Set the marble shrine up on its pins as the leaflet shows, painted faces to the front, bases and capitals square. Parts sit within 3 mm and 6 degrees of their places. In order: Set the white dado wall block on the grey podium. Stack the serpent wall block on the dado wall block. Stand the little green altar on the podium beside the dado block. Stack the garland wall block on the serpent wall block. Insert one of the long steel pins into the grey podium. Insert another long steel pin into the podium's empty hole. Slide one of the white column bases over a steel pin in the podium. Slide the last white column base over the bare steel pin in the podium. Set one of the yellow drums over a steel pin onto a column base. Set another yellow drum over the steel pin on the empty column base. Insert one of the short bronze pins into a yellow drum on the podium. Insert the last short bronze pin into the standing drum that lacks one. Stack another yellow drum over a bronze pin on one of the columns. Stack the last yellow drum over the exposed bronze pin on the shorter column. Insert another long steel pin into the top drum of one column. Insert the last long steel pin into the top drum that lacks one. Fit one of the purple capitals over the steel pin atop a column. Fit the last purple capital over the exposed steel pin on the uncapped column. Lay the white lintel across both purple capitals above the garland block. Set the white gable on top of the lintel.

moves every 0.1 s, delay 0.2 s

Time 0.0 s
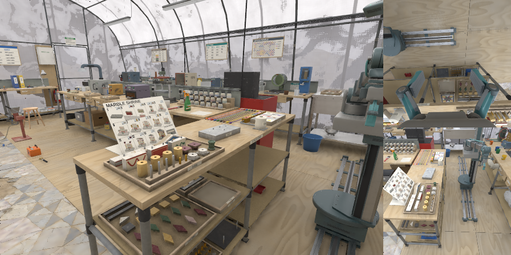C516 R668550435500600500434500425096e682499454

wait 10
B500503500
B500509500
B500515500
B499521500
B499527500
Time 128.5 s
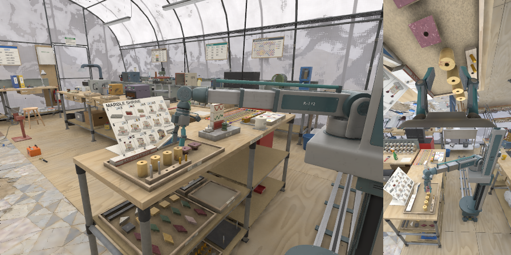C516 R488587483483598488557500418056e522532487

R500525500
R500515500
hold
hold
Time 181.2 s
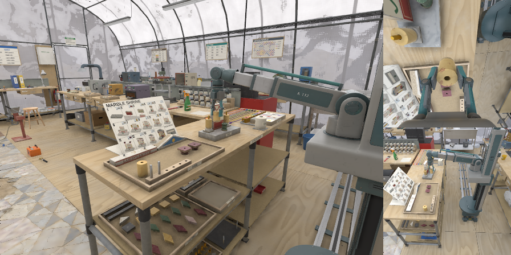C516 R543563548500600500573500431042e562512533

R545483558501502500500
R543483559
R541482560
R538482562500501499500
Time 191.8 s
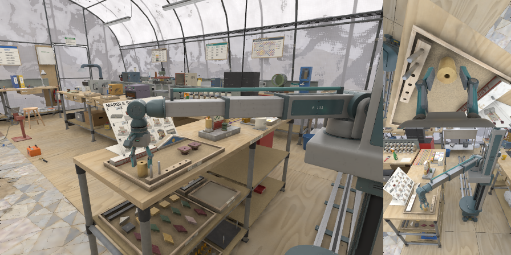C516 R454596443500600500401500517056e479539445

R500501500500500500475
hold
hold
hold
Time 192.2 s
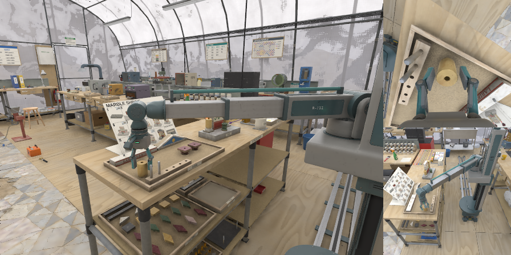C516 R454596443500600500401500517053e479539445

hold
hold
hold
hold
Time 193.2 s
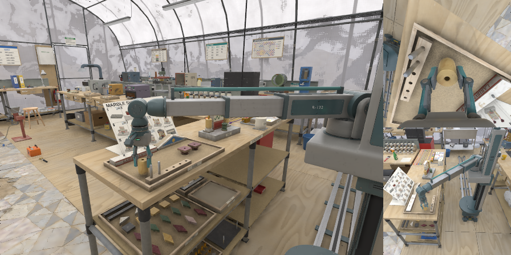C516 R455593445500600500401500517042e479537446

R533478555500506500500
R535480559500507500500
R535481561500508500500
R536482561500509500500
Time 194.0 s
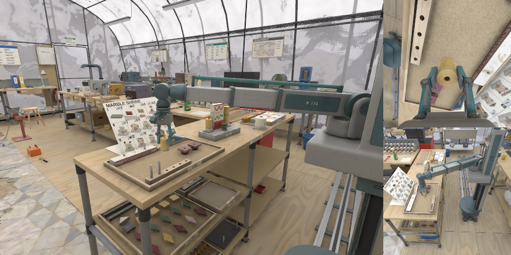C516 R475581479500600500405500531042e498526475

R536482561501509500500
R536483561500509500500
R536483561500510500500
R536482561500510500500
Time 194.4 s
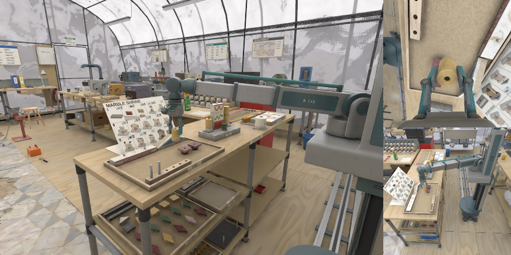C516 R486575498500600500409500541042e509521492

R536482561501510499500
R536482561501510499500
R536482561501510499500
R536482561500510500500
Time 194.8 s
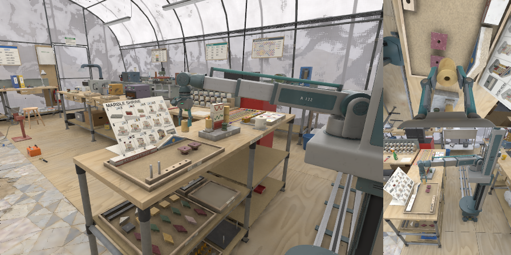C516 R497570518500600500414500551042e520517509

R536482561500509500500
R536483561500509500500
R536483561500509500500
R536482561501510500500
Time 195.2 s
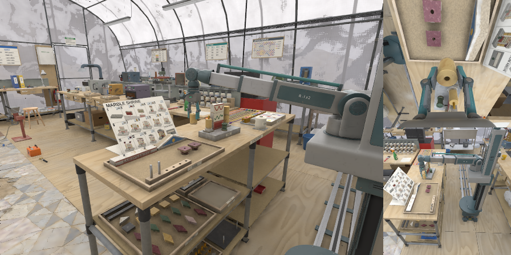C516 R509564540500600500420500560042e532511530

R536483561501509500500
R536484561501508499500
R535486560500506499500
R533488557500505499500
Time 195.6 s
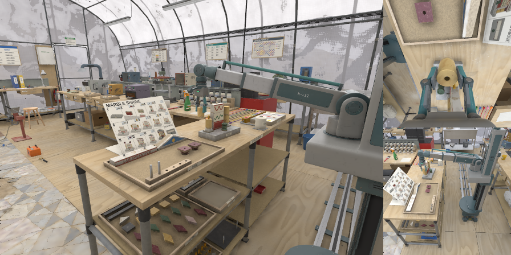C516 R519559557500600500426500567042e539507542

R528493548
R522499537
R513506522
R507511511
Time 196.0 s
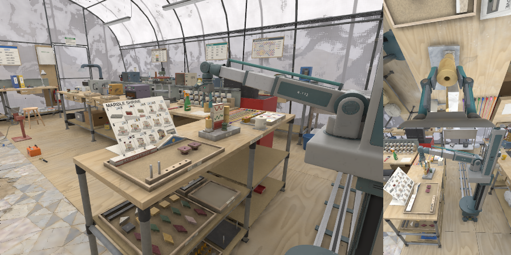C516 R529556575500600500430500571042e548504558

R503512504
R501510501
R500506500
R500503500
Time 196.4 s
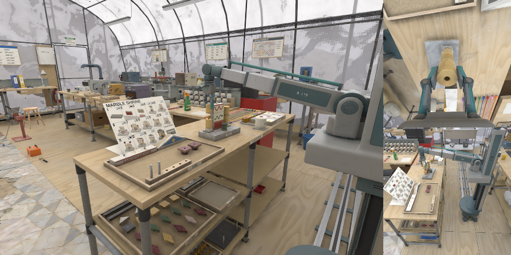C516 R532559579501600500430500571042e550506563

hold
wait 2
R500501500
R500503500
R500505500
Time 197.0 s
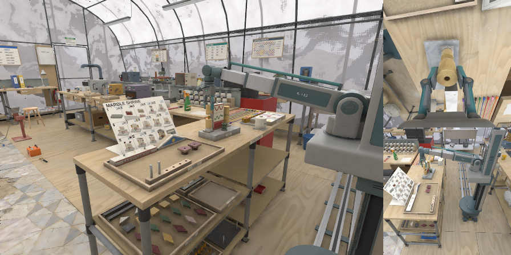C516 R532560579501600500430500571042e550508563

R500507500
R500507500
R500507500
R500507500
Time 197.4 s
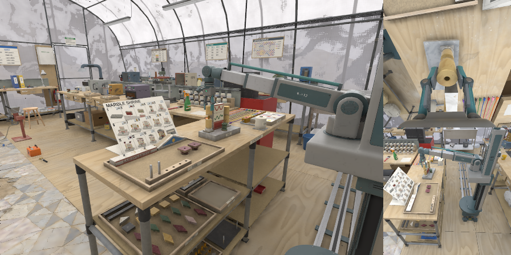C516 R532562579501600500430500571042e550509563

R500507500
R500507500
R500507500
R500507500
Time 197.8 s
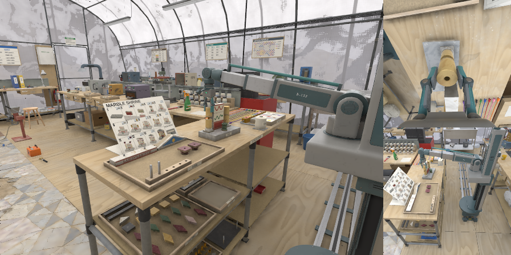C516 R532565579501600500430500571042e550512563

R500507500
R500507500
R500506500
R500505500500500501510
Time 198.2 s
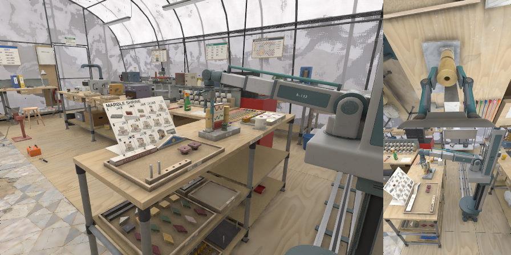C516 R532567579501600500430500571042e550514563

R500503500
hold
hold
hold
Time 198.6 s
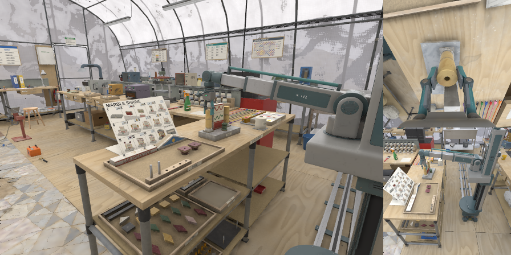C516 R532568579500600500430500571044e551515563

hold
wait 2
R500492500
R500483500
R500472499
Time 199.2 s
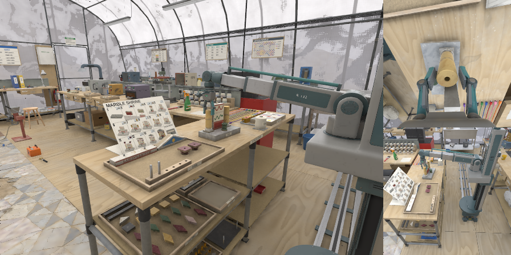C516 R531569579500600500430500571052e551515563

R499466497
R495465489
R491469477500500499472
R483481461
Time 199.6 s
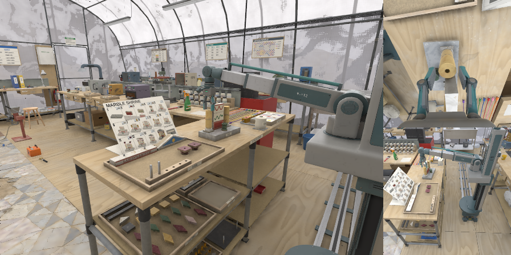C516 R531559578500600500430500571052e550507562

R478493447500499500500
R473502438500499500500
R472507434500498500500
R471509432
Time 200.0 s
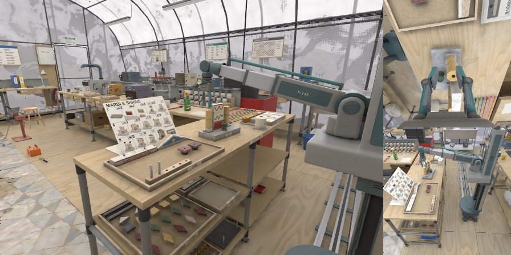C516 R526554566500600500430500571034e547503554

R471510432
R471510432499498500500
R471510432
R471510432
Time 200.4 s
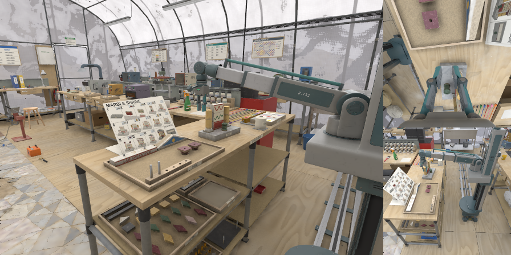C516 R517557545501600501428500570024e540505536

R471510431500499501500
R471510431500498501500
R471510431
R471510432
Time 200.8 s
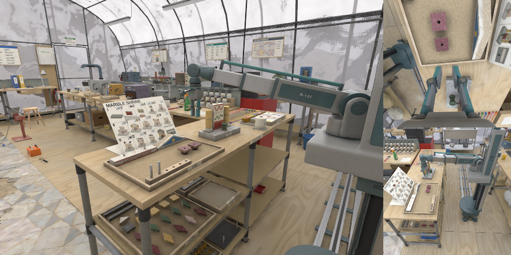C516 R508560523501600501427500569024e532508517

R470510432499499500500
R471510432499498500500
R471510432
R471510432
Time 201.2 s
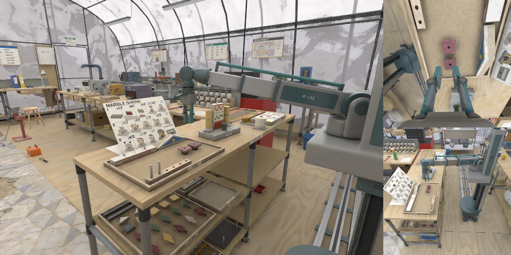C516 R499563501500600501426500568024e524511498

R471510431499498500500
R470510431
R470510431
R471510432500499501500
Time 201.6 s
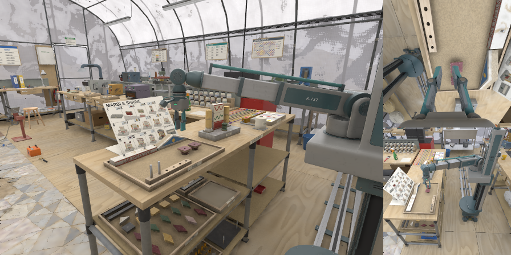C516 R489567477501600500425500566024e513514475

R471510432500498501500
R472510432
R472511434
R476514443
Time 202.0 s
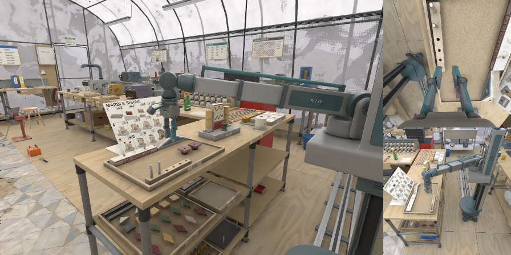C516 R481570458500600501424500565024e507516461

R481516455
R488518472
R494517485
R497516494
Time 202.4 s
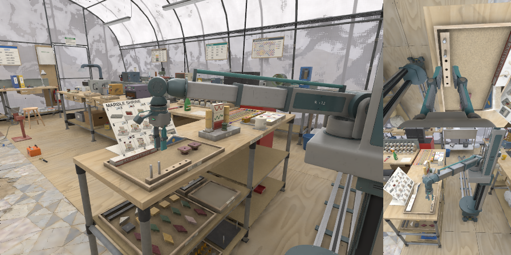C516 R473574440500600501423500564024e499519444

R499513498
hold
hold
hold
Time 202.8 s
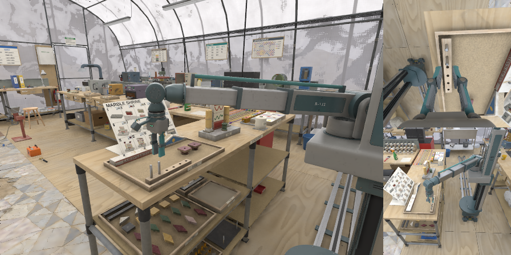C516 R472579437500600500423500564024e497524441

hold
R500507500
R500515500
R500526500
R500533500
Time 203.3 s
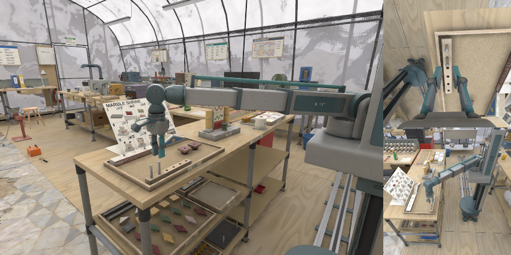C516 R472580437500600500423500564024e497525441

R500532500
R500525500
R500515500
hold
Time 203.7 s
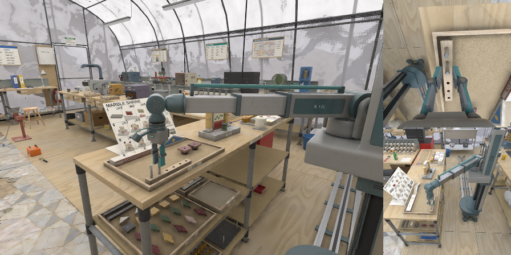C516 R472590437500600500423500564024e497533441

hold
R500501500500500500476
hold
hold
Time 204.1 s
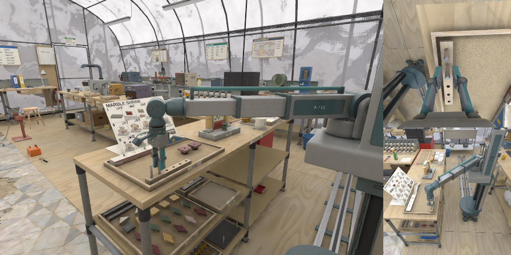C516 R472593437500600500423500564024e497536441

hold
hold
hold
hold
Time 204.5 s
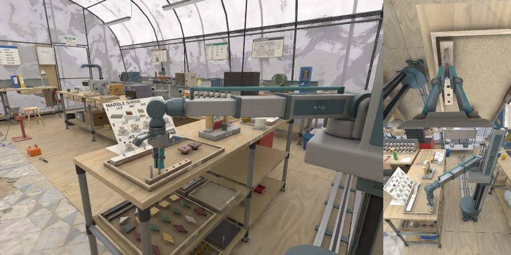C516 R472593437500600500423500564009e497536441

hold
R500493500
R500486500
R500479501
R501476504
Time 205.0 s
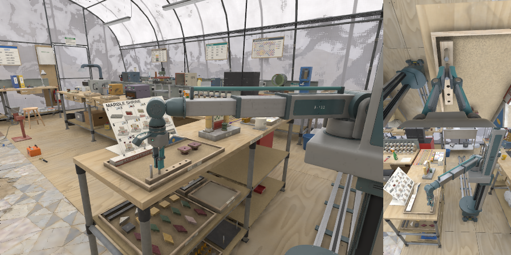C516 R472591437500600500423500564009e497535441

R506477513
R511478525
R518477541
R523477553
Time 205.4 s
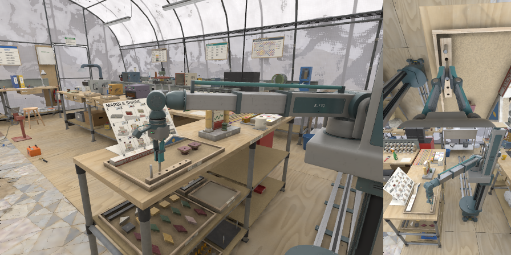C516 R473585439500600500423500564009e498530442

R527477562500501500500
R529477566
R529478568500502500500
R529479568
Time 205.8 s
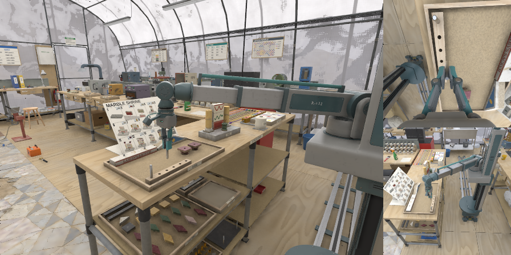C516 R480577456500600500424500565009e504524455

R529479568500502499500
R530480568
R530480568501502499500
R529480567501502500500
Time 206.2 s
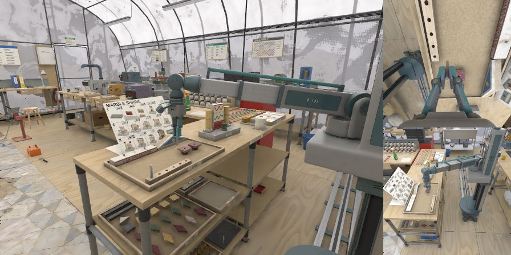C516 R490570480500600499425500566009e515516479

R529479567
R529480567
R530479568500501500500
R530479568500502500500
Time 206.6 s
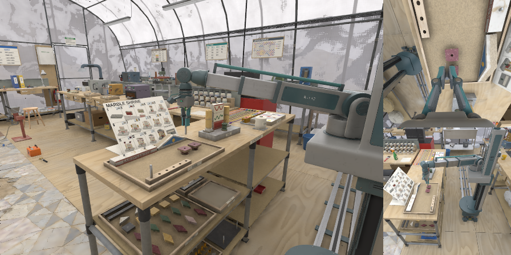C516 R498564499500600500426500567009e521512493

R530480568
R529480568501502500500
R529479568
R530479568501502499500
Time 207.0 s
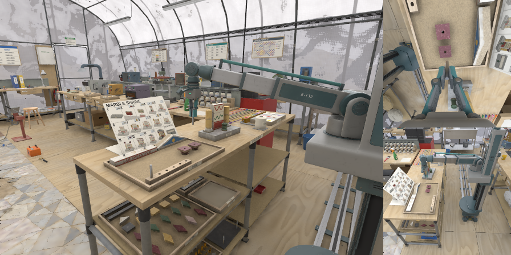C516 R507558521499600499427500569009e530507511

R529479568
R529479568500502500500
R529480568
R530481568
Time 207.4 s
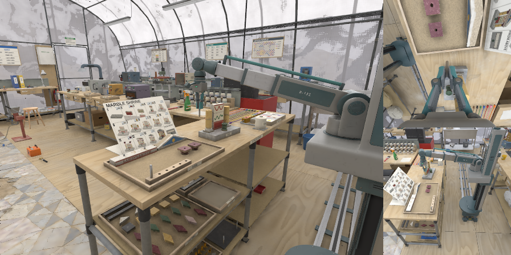C516 R516551543500600500428500570009e537501530

R530482567501501499500
R529484565501501499500
R525490556
R519497545
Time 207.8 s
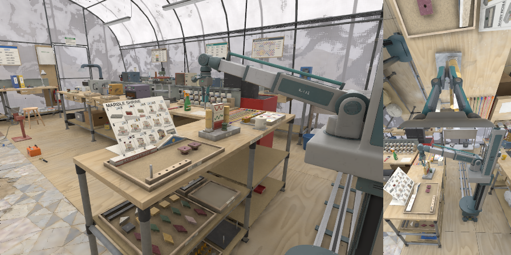C516 R525545564500600500429500571009e545495549

R512505529
R506510515
R503512506
R501511502
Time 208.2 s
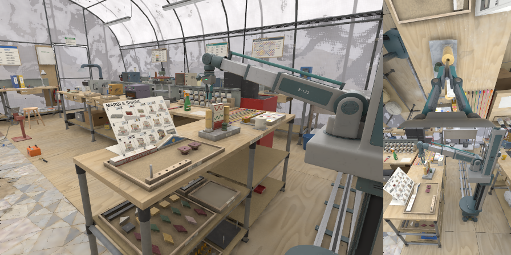C516 R531544578500600500430500571009e550494563

R500508500
R500504500
hold
hold
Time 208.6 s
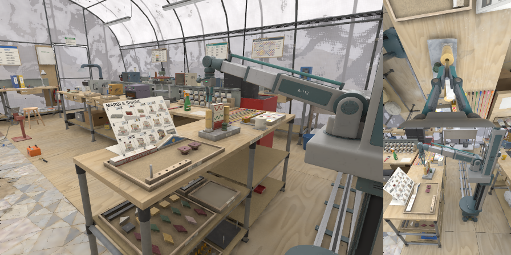C516 R532547579500600500430500571009e550497564

hold
R500502500
R499505499
R499507499
R499508500
R500508500
